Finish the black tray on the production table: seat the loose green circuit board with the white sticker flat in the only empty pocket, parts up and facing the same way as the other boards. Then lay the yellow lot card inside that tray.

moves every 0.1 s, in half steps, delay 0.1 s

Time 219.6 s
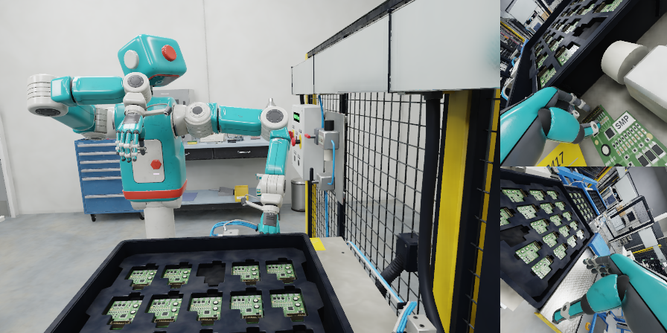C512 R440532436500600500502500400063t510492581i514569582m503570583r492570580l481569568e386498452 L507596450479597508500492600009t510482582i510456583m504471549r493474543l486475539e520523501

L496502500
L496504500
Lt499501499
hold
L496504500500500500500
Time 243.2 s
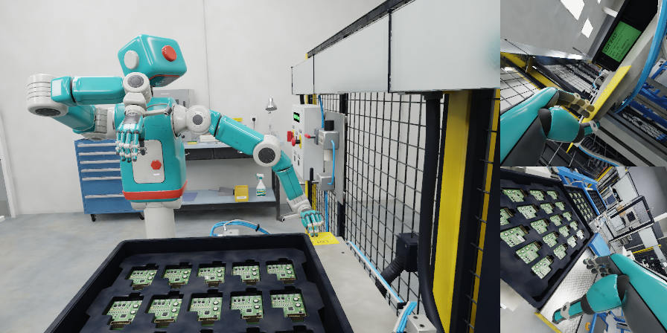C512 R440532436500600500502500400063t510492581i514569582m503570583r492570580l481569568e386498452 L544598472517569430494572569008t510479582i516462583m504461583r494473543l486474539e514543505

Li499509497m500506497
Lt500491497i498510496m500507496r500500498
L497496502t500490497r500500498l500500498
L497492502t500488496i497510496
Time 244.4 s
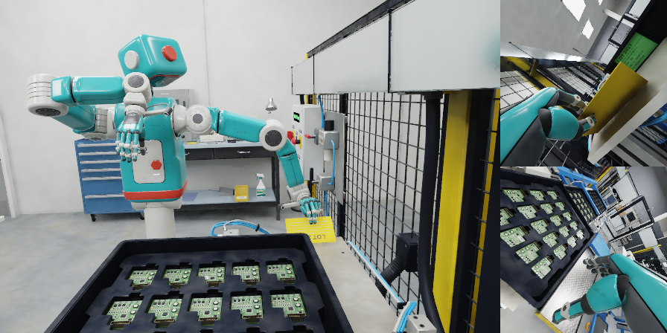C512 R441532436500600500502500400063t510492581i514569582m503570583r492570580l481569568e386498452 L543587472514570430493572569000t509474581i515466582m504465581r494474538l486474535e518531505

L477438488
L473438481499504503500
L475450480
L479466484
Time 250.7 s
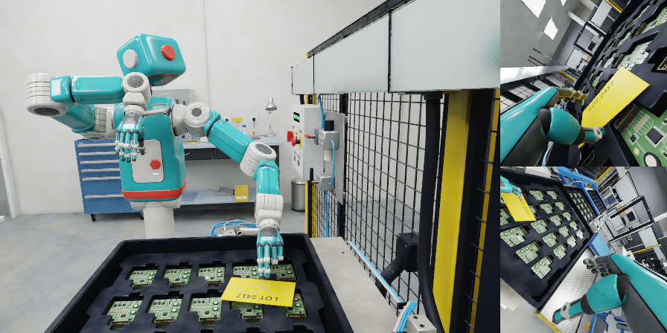C512 R440532436500600500502500400063t510492581i514569582m503570583r492570580l481569568e386498452 L508586401501588453508547588047t510492584i515435583m504435583r493473544l485474540e507546483

L498484529t500523493
L501462530501502502500t500519493
L504432530502502503500t500502499
L507412535505502504500t500490503
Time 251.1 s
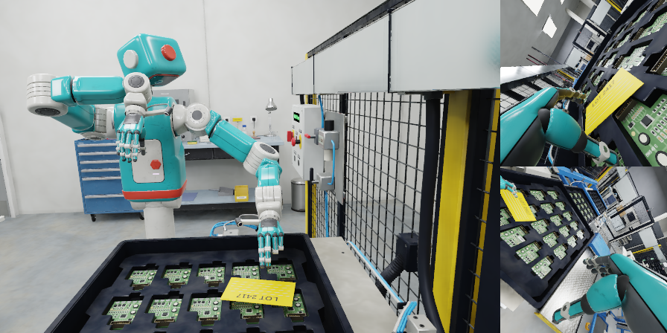C512 R441532436500600500502500400063t510492581i514569582m503570583r492570580l481569568e387498452 L509582406500589454508546589063t510516578i515434583m504434583r493473544l485474540e510546490

L509404539506502503500t500487505
L510402538506502503500
L506424531504502502500
L501462518503502501500
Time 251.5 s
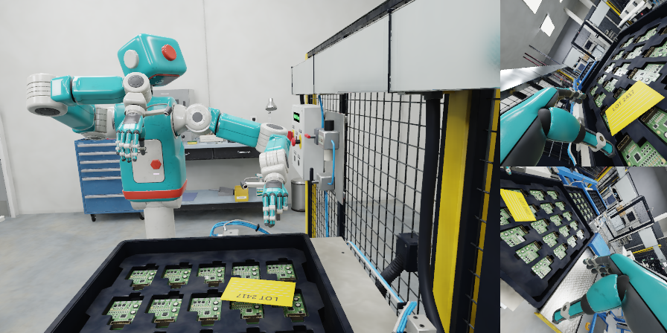C512 R440532436500600500502500400063t510492581i514569582m503570583r492570580l481569568e386498452 L511562413497591458508542590062t510506581i515434583m504434583r493473544l485474540e518531497

hold
L497496502
hold
hold
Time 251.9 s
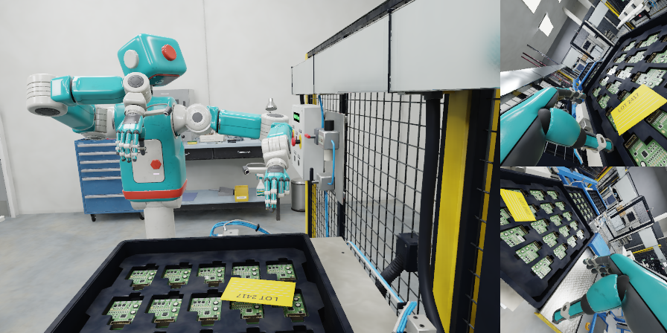C512 R440532436500600500502500400063t510492581i514569582m503570583r492570580l481569568e386498452 L512557414496591459508541591060t510504582i515434583m504434583r493473544l485474540e519526498

hold
hold
L497500506
hold
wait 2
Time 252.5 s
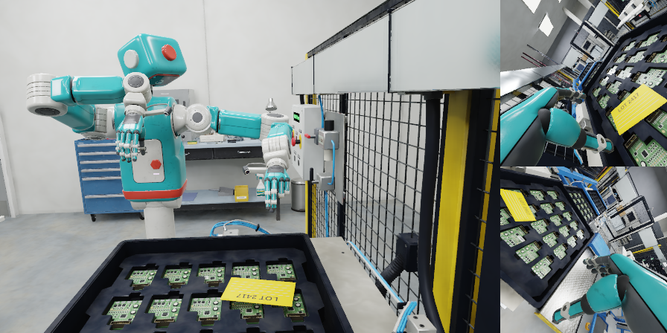C512 R440532436500600500502500400063t510492581i514569582m503570583r492570580l481569568e386498452 L512557414496591459508541591060t510504582i515434583m504434583r493473544l485474540e519526498

hold
hold
hold
hold
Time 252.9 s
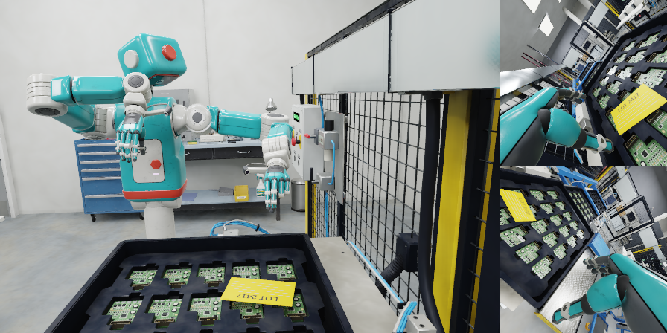C512 R440532436500600500502500400063t510492581i514569582m503570583r492570580l481569568e386498452 L512557414496591459508541591060t510504582i515434583m504434583r493473544l485474540e519526498

hold
hold
hold
hold
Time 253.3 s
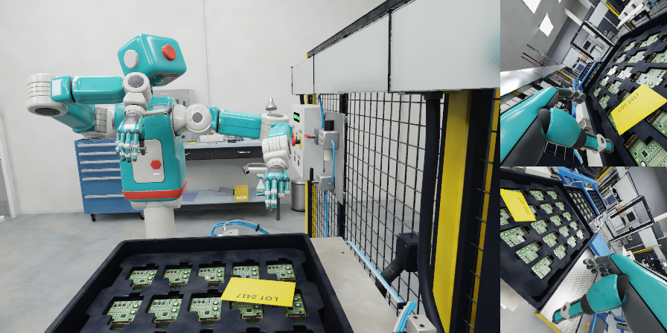C512 R440532436500600500502500400063t510492581i514569582m503570583r492570580l481569568e386498452 L512557414496591459508541591060t510504582i515434583m504434583r493473544l485474540e519526498

done
